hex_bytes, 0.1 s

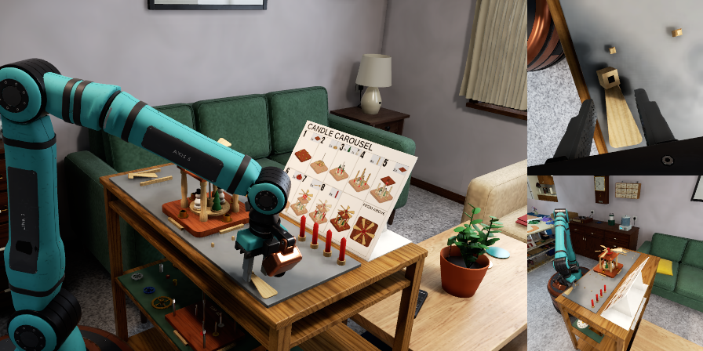R 8 634 995, -10 99 12, 81 1 59, 41. Base. Camera 675, 1 36 93, 100 -4 0

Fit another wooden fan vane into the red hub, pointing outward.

8017FE80A8008008009F6800800800
